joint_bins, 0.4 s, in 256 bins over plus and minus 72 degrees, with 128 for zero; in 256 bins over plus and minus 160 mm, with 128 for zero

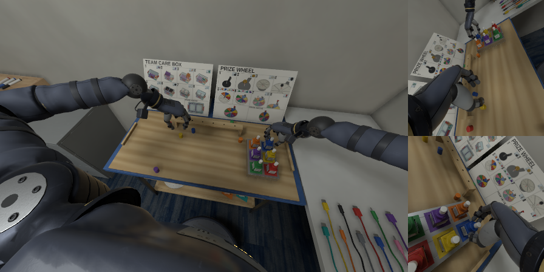R joints 91 38 -115 89 90 -29 2, 593 -121 96, 0 -1 -100, 65 76 -1, 29, tips 15 25 124, 24 69 125, 6 69 125, -10 40 66, -21 39 59. L joints 89 83 -96 122 99 -49 -22, 431 280 191, 0 0 -100, -57 82 0, 34, tips 14 -22 125, 24 -72 126, 6 -72 125, -10 -40 66, -22 -39 60. Torso joints 723. Base. Head 23 53. Camera 119 29 627, 56 24 -79, 39 -92 0

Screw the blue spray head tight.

102 124 172 104 157 86 42 78 128 128 128 128 128 128 128 128 128 128 128 128 128 128 128 128 128 128 128 129 127 128 92 128 128 128 128 128 128 128 128 128 128 128 128 128 128 128 126 128 128 128 128 128
